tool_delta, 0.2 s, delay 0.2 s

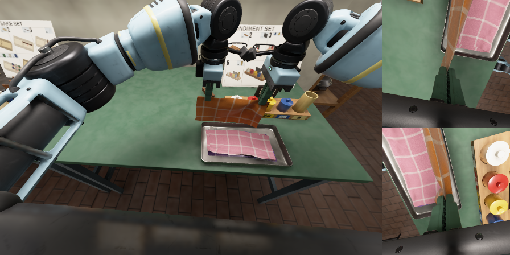R 236 278 332, 1 100 0, 9 0 100, 2. L 57 278 350, -1 100 -1, -9 -1 -100, 2. Base. Head 4 52. Camera 457, 0 79 61, 100 0 0

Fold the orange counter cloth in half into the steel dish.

R447502500500500500501 L553499499500500500501 B500500500
